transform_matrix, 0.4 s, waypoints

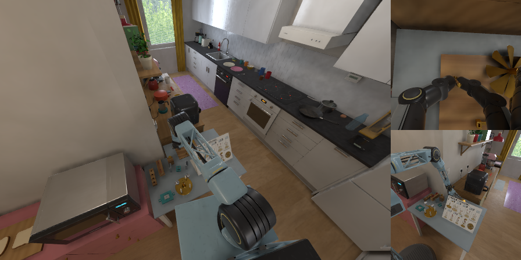R 879 157 67, 41 1 -91, 15 -99 6, 0, tips 0 -12 175, 30 112 168, 0 10 177, -30 114 166. Base. Camera 18 184 1237, 66 -17 -73, -25 -97 0
matrix: 0.899 0.150 0.412 0.879 0.162 -0.987 0.006 0.157 0.407 0.061 -0.911 0.067; gripper: 0.000; thumb: 0.000 -0.012 0.175; index: 0.030 0.112 0.168; middle: 0.000 0.010 0.177; ring: -0.030 0.114 0.166
base: 0.000 0.000 0.000

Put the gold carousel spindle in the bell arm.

matrix: 0.891 0.193 0.412 0.874 0.201 -0.979 0.024 0.159 0.408 0.061 -0.911 0.113; thumb: 0.000 -0.002 0.171; index: 0.030 0.106 0.171; middle: 0.000 -0.005 0.170; ring: -0.030 0.101 0.174
